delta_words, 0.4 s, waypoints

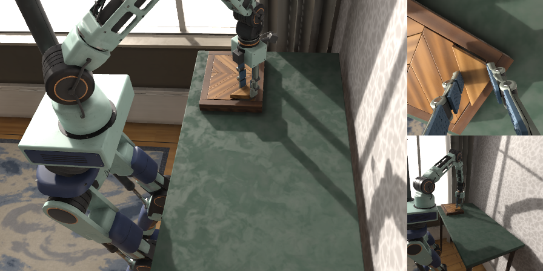R 67 927 969, -1 100 0, 61 1 -79, 42. Base. Camera 1000, -6 77 64, 100 8 0

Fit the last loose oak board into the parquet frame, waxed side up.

R right 1 down 3 tipaway 0 close 10 B500500500
